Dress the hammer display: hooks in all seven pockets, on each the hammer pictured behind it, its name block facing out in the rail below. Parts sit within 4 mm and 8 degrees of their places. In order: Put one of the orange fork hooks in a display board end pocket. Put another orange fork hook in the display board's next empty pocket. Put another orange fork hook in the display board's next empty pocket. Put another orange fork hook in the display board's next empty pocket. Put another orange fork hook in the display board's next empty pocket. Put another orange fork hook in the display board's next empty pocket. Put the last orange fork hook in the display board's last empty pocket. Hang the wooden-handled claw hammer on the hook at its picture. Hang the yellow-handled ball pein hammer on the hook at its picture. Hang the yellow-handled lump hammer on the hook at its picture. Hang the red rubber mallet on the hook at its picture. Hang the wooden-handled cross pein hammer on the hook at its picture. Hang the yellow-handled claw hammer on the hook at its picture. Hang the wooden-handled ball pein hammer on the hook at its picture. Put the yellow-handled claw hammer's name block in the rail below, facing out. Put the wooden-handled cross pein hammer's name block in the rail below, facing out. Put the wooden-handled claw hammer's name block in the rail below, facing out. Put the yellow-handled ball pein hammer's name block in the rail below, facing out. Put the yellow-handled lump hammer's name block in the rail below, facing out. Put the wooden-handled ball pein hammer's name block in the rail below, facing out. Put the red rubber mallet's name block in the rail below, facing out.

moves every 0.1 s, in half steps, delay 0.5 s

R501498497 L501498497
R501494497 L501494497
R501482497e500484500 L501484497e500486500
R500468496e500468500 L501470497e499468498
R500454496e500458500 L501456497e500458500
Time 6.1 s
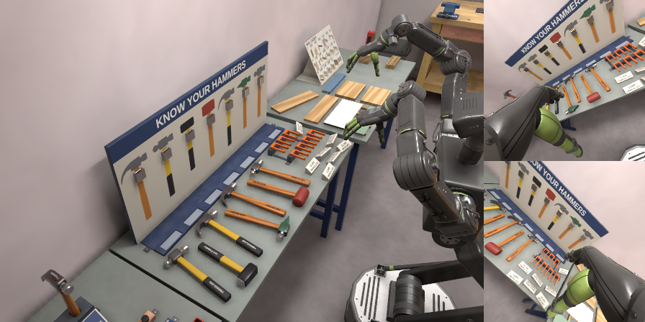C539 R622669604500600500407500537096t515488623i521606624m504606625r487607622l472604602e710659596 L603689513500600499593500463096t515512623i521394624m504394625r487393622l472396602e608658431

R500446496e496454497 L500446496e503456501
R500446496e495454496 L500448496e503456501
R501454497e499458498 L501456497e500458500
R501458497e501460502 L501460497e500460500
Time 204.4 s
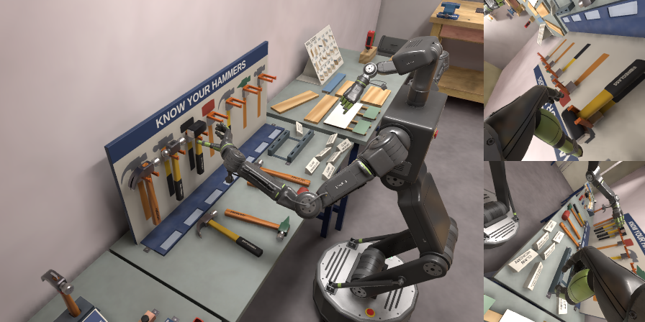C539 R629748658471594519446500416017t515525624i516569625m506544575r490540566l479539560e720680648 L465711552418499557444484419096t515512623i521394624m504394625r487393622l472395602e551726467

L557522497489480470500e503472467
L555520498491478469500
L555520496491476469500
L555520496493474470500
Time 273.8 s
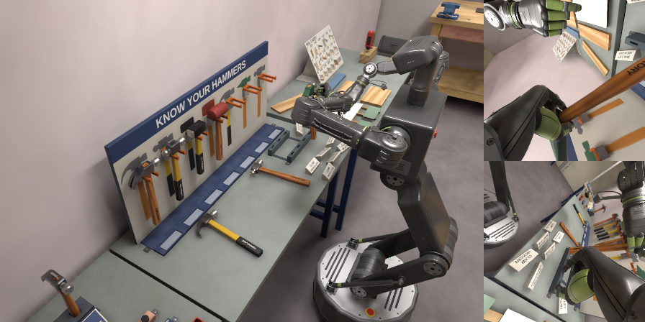C539 R629748658471594519446500416017t515525624i516569625m506544575r490540566l479539560e720681648 L579713639416518552447499415008t517470624i517437625m507455563r490457556l478458551e556682541

hold
hold
hold
hold
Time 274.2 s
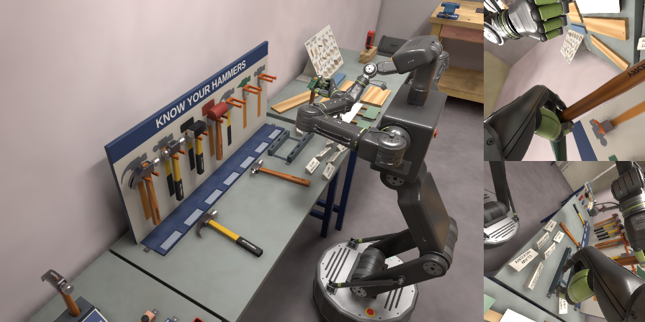C539 R629748658471594519446500416017t515525624i516569625m506544575r490540566l479539560e720681647 L584710649418501557443499418008t517470624i517437625m507455563r490457556l478458551e560691546

B502503500
B509510500
B518521500
B527532500
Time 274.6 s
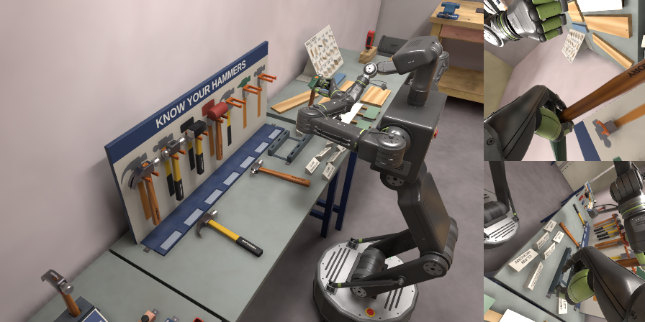C539 R629748658471594519446500416017t515525624i516569625m506544575r490540566l479539560e720681647 L584709649418500557443500418008t517470624i517437625m507455563r490457556l478458551e559691546

B534540500
L488496495499500498500 B538544500
B539545500
B537543500
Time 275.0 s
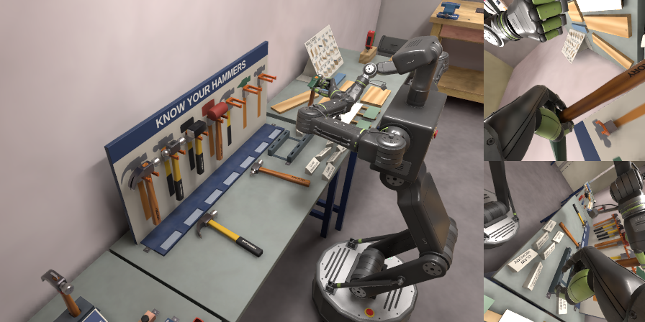C539 R627748658470594519446500416017t515525624i516569625m506544575r490540566l479539560e715681646 L582709648418500558442499418008t517470624i517437625m507455563r490457556l478458551e554691544

L512494501t499480493 B532537500
B525529500
B517519500
B507509500
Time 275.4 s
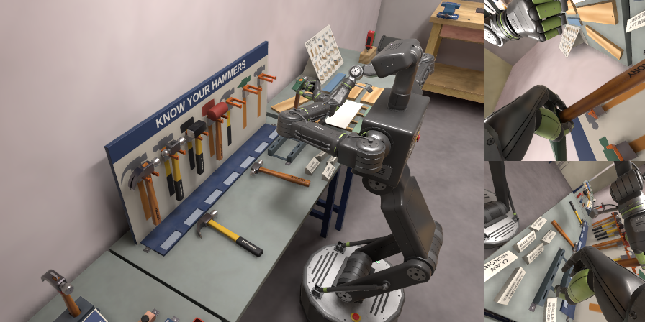C539 R603747650471594519446500416017t515525624i516569625m506544575r490540566l479539560e692681639 L557709640418501557443500418008t517470624i517437625m507455563r490457556l478458551e531691536

hold
hold
hold
hold
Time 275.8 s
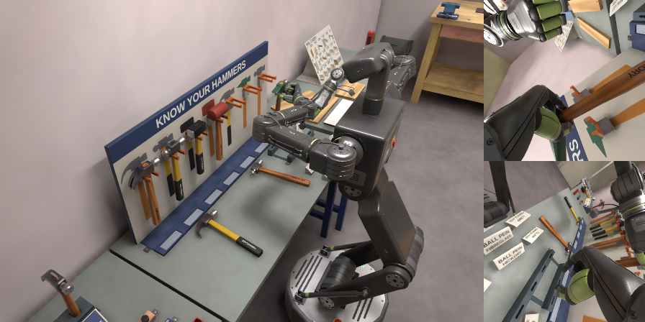C539 R584748644471594519446500416017t515525624i516569625m506544575r490540566l479539560e675680633 L539709635418501558442500418008t516470624i517437625m507455563r490457556l478458551e515691532

hold
hold
hold
hold
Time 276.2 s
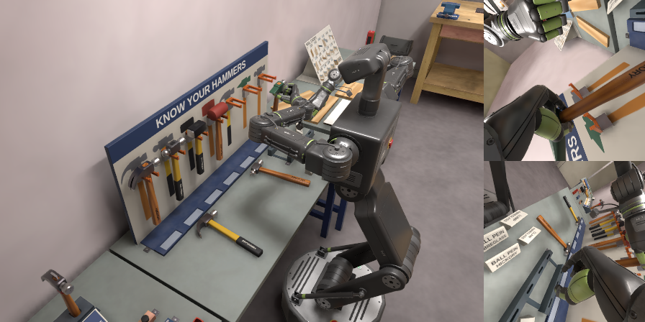C539 R584748644471594519446500416017t515525624i516569625m506544575r490540566l479539560e675681633 L540709635418500558442499418008t516469624i517437625m507455563r490457556l478458551e514691532

hold
L482492509499500498500e499512498
L460490523498500496500e497526495
L447492528e500540496
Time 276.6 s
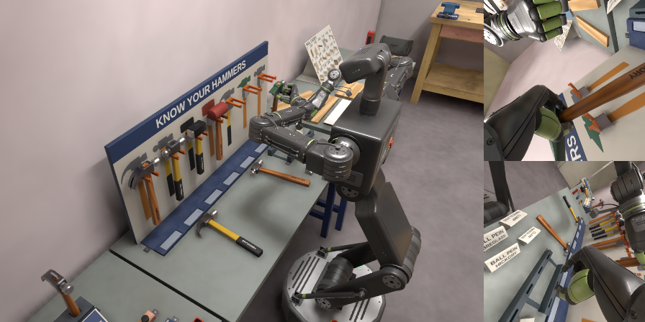C539 R583748644471594519446500416017t515525624i516569625m506544575r490540566l479539560e675681633 L537709635418501557443500418008t516469624i517437625m507455563r490457556l478458551e514691531

L453496527504500503500e502544495
L466496518e506538499
L484494508e504520498
L494492501e503506501
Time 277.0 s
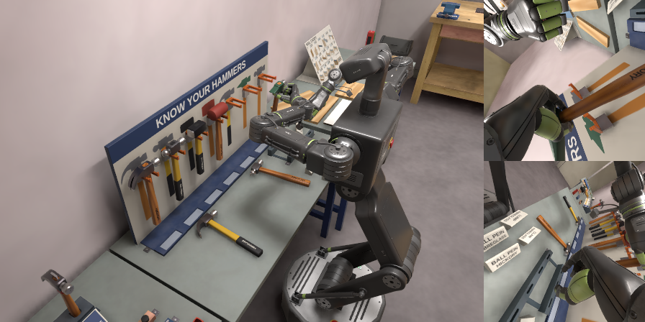C539 R583748644471594519446500416017t515525624i516569625m506544575r490540566l479539560e675681633 L536709637418502558442499418008t516469624i517437625m507454563r490457556l478458551e513694531

L497496499e504504503
L499494498500500500500
hold
hold
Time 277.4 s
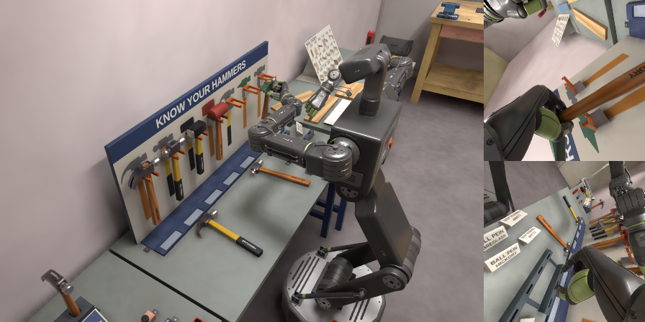C539 R583748644471594519446500416017t515525624i516569625m506544575r490540566l479539560e675681633 L527709642418501557443500418008t516469624i517437625m507454563r490457556l478458551e513701529

hold
hold
hold
L502492495
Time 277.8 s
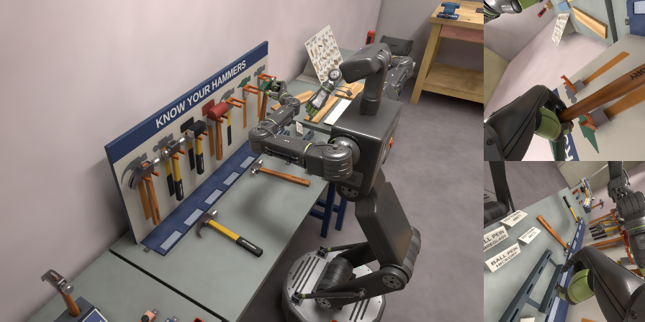C539 R583748644471594519446500416017t515525624i516569625m506544575r490540566l479539560e675681633 L526709643418501557443500418008t516469624i517437625m507454563r490457556l478458551e514702529

hold
hold
hold
L496492500496500493500
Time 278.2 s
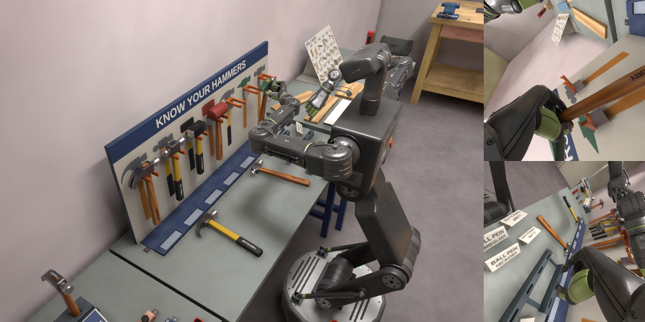C539 R583748644471594519446500416017t515525624i516569625m506544575r490540566l479539560e675681633 L526709643418500557443500418008t516469624i517437625m507454563r490457556l478458551e514702529

L488490506494500488500
L480486510493500486500
L475488513494502488500
L469490518
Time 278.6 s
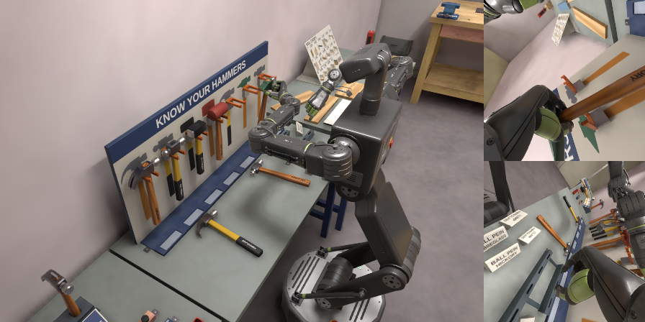C539 R583748644471594519446500416017t515525624i516569625m506544575r490540566l479539560e675681633 L526708643418500557443500418008t516469624i517437625m507454563r490457556l478458551e513701529

L463494519
L461494520
L465496518
L475500513
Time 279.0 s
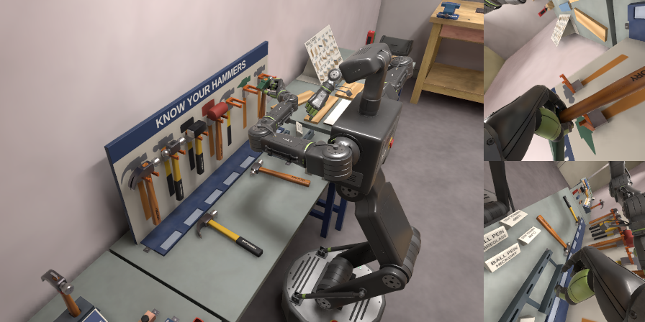C539 R583748644471594519446500416017t515525624i516569625m506544575r490540566l479539560e675681633 L523708645419510557443501418008t516469624i517437625m507454563r490457556l478458551e513698530

L488506506
L497504499
Lt501481494i502522491
hold
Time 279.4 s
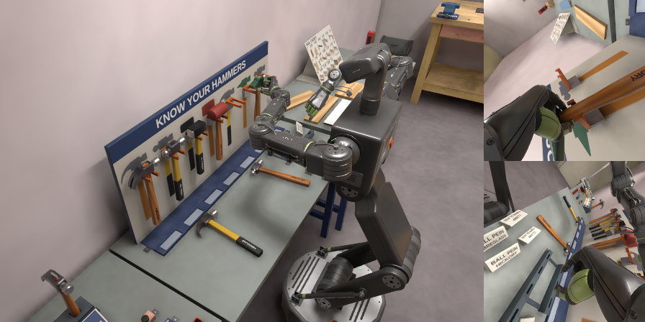C539 R583748644471594519446500416017t515525624i516569625m506544575r490540566l479539560e675681633 L514708651419512558442501418008t516469624i517437625m507454563r490457556l478458551e514697531

L500494496
L500496496t500485496i502516494
L501496497501498502500t499495499i501506499
L503494496500498504500t499501500i501499500
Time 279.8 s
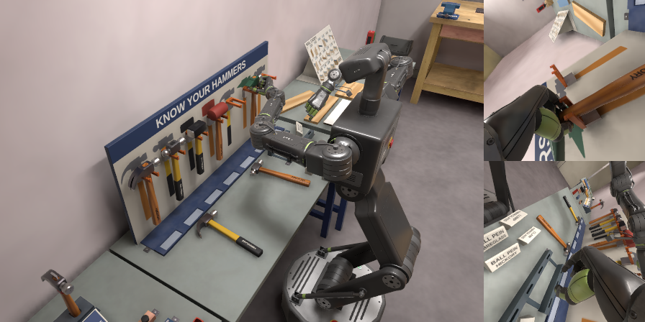C539 R583748644471594519446500416017t515525624i516569625m506544575r490540566l479539560e675681633 L512709653419512558442501419008t516469624i517437625m507454563r490457556l478458551e515698532

L503492496498498505500t499502499i501496500
L503492496499498507500t498504500i500495500
L502494495501498506500t497516500i499482500m500501505r500502503l500502504
L502494495501498506500t495520500i498480500m500502507r500501503l500501503
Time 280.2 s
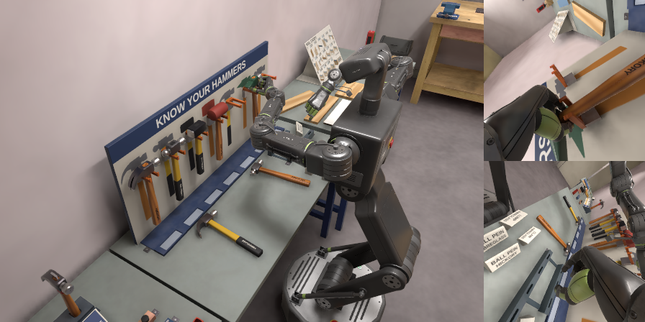C539 R583748644471594519446500416017t515525624i516569625m506544575r490540566l479539560e675681633 L512710653419512558442501418009t517470624i516438625m507455563r490457556l478458551e515699532

L500494496501498506500t494521499i497479499m500502507r500502506l501502506
L504492498500498504500t498509500i497484499m500500503l501500503
L504492500499500503500t498501500i496487499m500500503r500500502l500500503
L507492501501500502500t500499500i497494500m499500505r500501504l501501503
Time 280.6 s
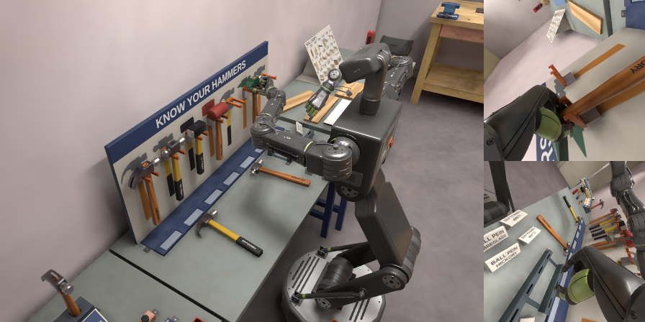C539 R583748644471594519446500416017t515525624i516569625m506544575r490540566l479539560e675681633 L512709653418508556443498418012t519472624i517434625m507455563r490457556l478458551e516699533

L507494501501500502500t501493500i498504500m500500503r500500502l501501502
Lt501492500i499508500m500500498r500500499l501500498
Lt501492500
L504492498i499502500m500500497r500500497
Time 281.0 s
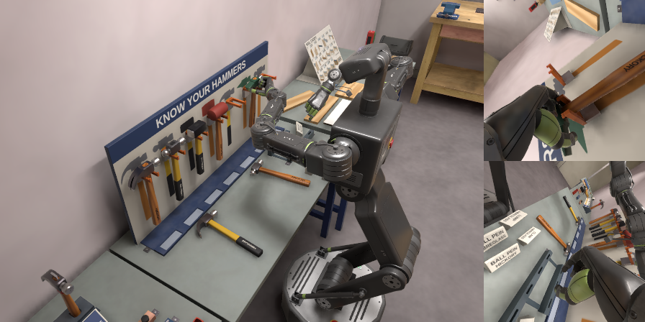C539 R583748644471594519446500416017t515525624i516569625m506544575r490540566l479539560e675681633 L511709652416505554445495416039t514492624i517420625m507456570r490459562l478460556e516698533

Lt499496500i498499500m500500497r500500497l500500498e503490505
R500496496 Lt498498500i498498500r500499498
Lt498499500i498497500m500500499r500499500l500499500
Li498497500m500500501r500500502l500500501
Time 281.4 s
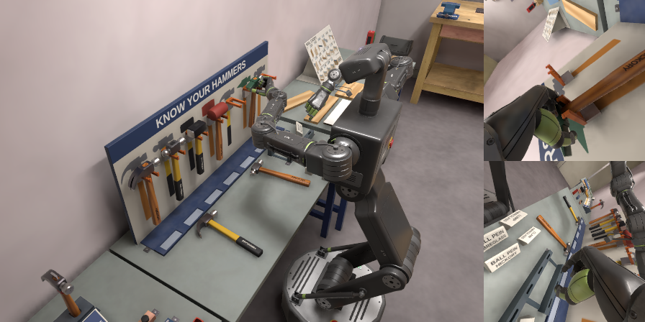C539 R583748644471594519446500416017t515525624i516569625m506544575r490540566l479539560e675681633 L511709653416504554445494416031t516487624i517425625m506457571r490459563l479460557e517698533

Lt498500500i498497500m500500502l500500502
Li498497500m500500503r500501502
Lr500500502l501501502
Lt499500500i498497500
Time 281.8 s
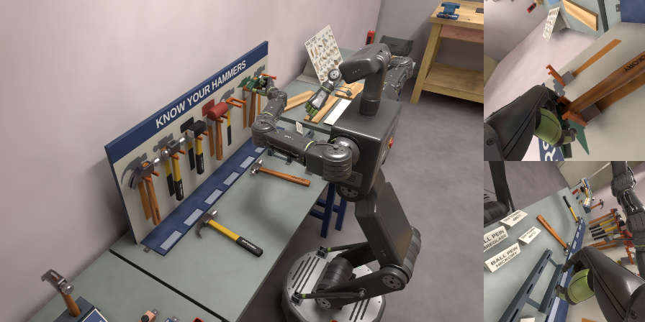C539 R583748644471594519446500416017t515525624i516569625m506544575r490540566l479539560e675681633 L512709653416504555445494417029t517485624i517425625m506457568r490459560l479460554e516697533

Lm500500501
L499494498501502502500t499501500i498496500m500500502r500500501l500500501
L495496498r500500502l500500501
L492496497500502500500t499502500i498495500m500500502l500500502
L493498499502502499500m500499502
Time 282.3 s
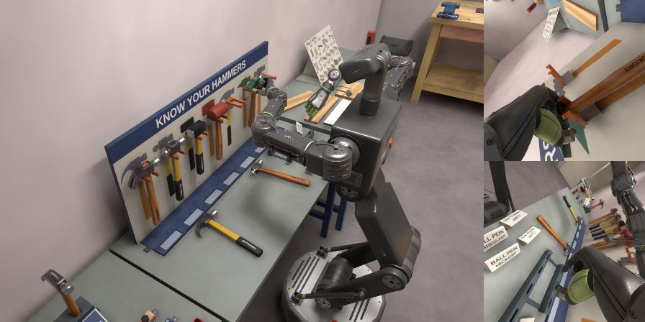C539 R583748644471594519446500416017t515525624i516569625m506544575r490540566l479539560e675681633 L511709653416504555445494416030t516486624i517424625m506457571r490459564l479461557e516697533

L495504498502502499500t498502500i498495500
L498510496i498494500
L502508495498500496500i497493500
L502508495496500493500t497502500
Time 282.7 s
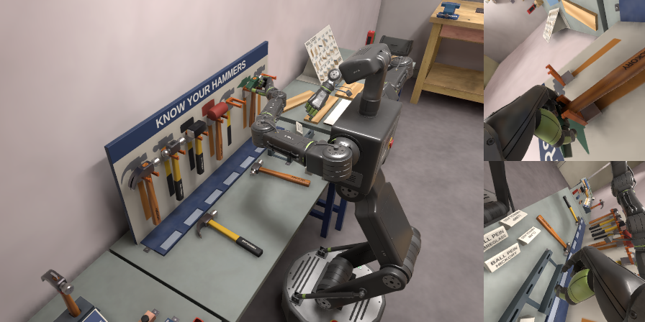C539 R583748644471594519446500416017t515525624i516569625m506544575r490540566l479539560e675681633 L511709653417504556444494417030t517486624i517423625m506457573r490459565l479461559e516697533

L504508495494500485500i498493500
L508506494494500476500t497502500m500501500
L510500493496500475500
L508502489500500478500t501500500i500501500
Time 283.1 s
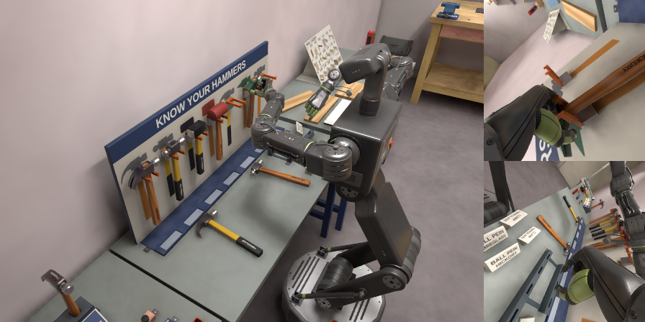C539 R583748644471594519446500416017t515525624i516569625m506544575r490540566l479539560e675681633 L510711653418505556443494418032t516487624i515422625m506456575r490459566l479461560e516699533

L513504486505498484500i501503500
L519504485506494490500t501499500
L530502480505494502500i501502500
L539498475503498510500
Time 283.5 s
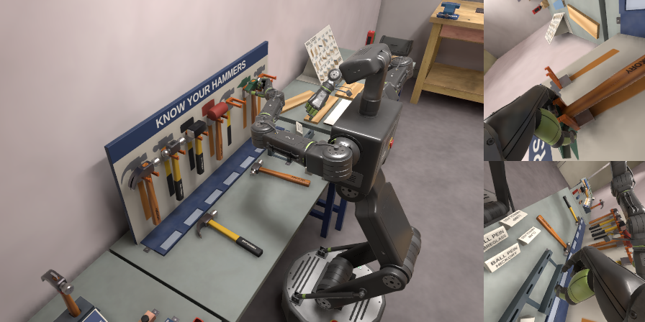C539 R583748644471594519446500416017t515525624i516569625m506544575r490540566l479539560e675681633 L511713653419518556443499418037t514488624i514415625m506457575r490459566l479461560e515697532

L540494473500498513500
L536494474500498513500i500501500
L523494484
L509496491
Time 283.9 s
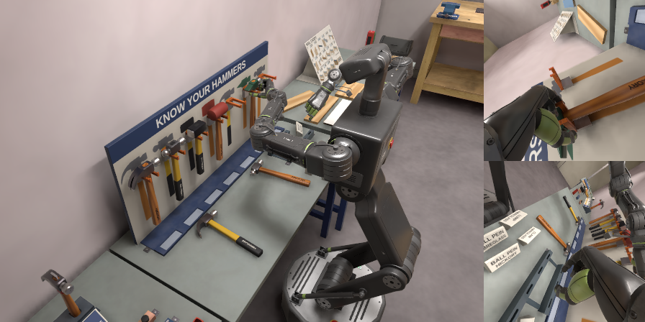C539 R583748644471594519446500416017t515525624i516569625m506544575r490540566l479539560e675681633 L515714650419522555445506417035t515488624i515418625m506457575r490459566l479461560e515701531

L502496495501500502500
hold
hold
hold
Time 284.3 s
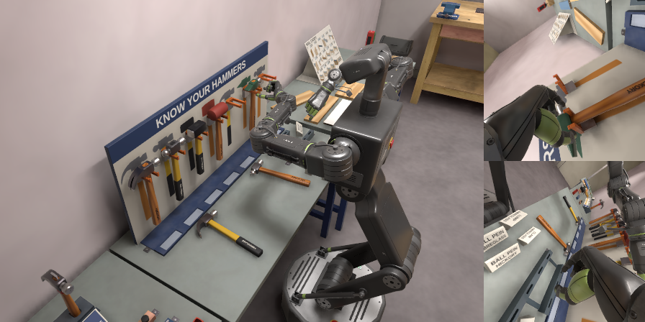C539 R583748644471594519446500416017t515525624i516569625m506544575r490540566l479539560e675681633 L523713645417515554446502416034t515487624i515419625m506457575r490459566l479461560e515702531

hold
hold
L499498498
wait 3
L489498506500500496500
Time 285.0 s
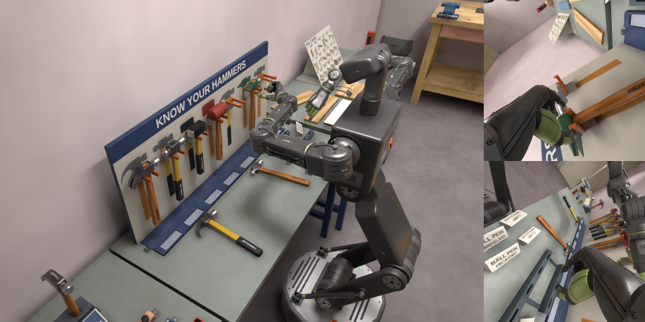C539 R583748644471594519446500416017t515525624i516569625m506544575r490540566l479539560e675681633 L523713645417514554446502416034t515487624i515419625m506457575r490459566l479461560e515702531

L477500512501500493500e504488507
L470500516499500494500e505492506
L472500515e507494510
L472500515501500497500
L472498515
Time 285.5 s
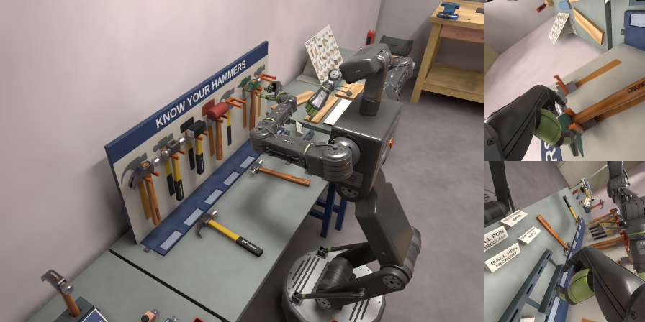C539 R583748644471594519446500416017t515525624i516569625m506544575r490540566l479539560e675681633 L522713645417515554446502416034t515487624i515419625m506457575r490459566l479461560e515702531

L475494513
L478496509500500504500m500499500
L487492505503500510500
L496488500506500515500
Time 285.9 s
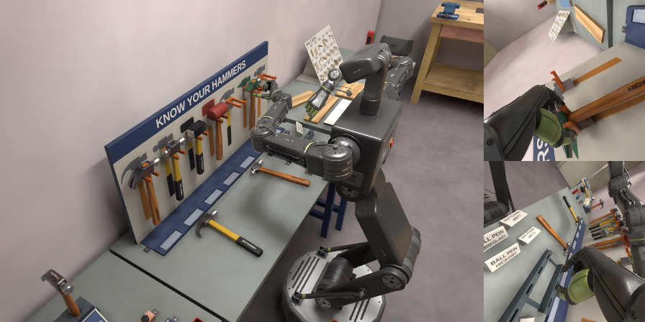C539 R583748644471594519446500416017t515525624i516569625m506544575r490540566l479539560e675681633 L516714649418518554446504416034t515487624i515419625m506457575r490459566l479461560e516701532

L503486496507500517500
L504484495506500515500
L503484496504500512500
L503486496504500507500i499501500
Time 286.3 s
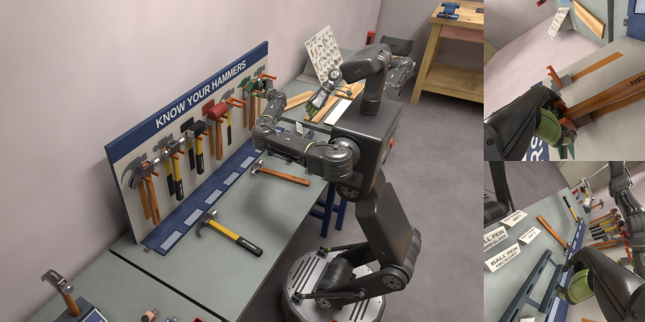C539 R583748644471594519446500416017t515525624i516569625m506544575r490540566l479539560e675681633 L511714653418517554446503416034t515487624i515419625m506457574r490459566l479461560e517700533

L502488495503500505500
hold
Lt496499500i498501500
hold
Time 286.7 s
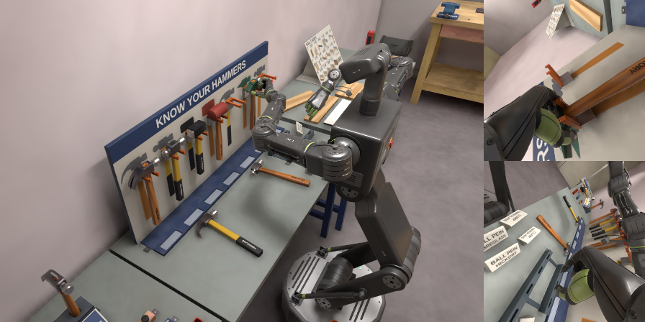C539 R583748644471594519446500416017t515525624i516569625m506544575r490540566l479539560e675681633 L511712653416506554445500416035t516488625i516419626m506456574r490459566l479461560e517702533

Lt495499499
Li498501499
Lt494501499i498498499
L500494496
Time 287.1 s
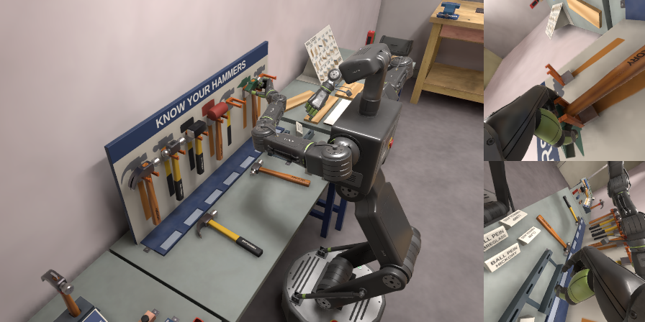C539 R583748644471594519446500416017t515525624i516569625m506544575r490540566l479539560e675681633 L511711653416502555445500416035t518488625i516419626m506456574r490459566l479461560e517702533

L499496494498502501500t495502500i499497500
L497496490
L497496490498502501500t495503500
L500500491499502498500i498497500
